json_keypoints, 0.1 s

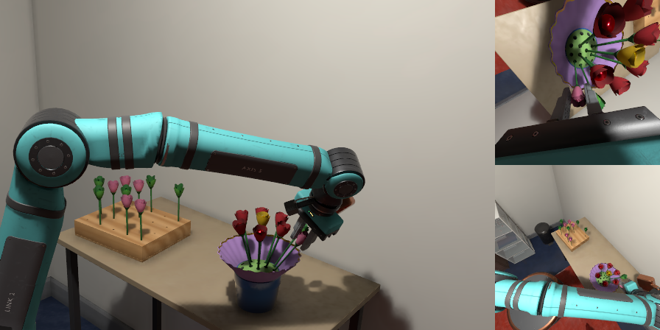R 533 -492 192, 27 38 -88, 36 81 46, 25. Base. Camera -539 -761 735, 88 34 -32, 38 -92 6
{"arm": {"points": [500.4, -537.6, 297.9, 525.3, -510.7, 181.5, 541.4, -473.9, 202.1]}, "base": [0.0, 0.0, 0.000]}

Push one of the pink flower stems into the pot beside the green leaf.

{"arm": {"points": [501.0, -537.3, 297.4, 523.2, -516.1, 177.7, 544.3, -467.9, 204.8]}, "base": [-0.1, 0.1, 0.000]}
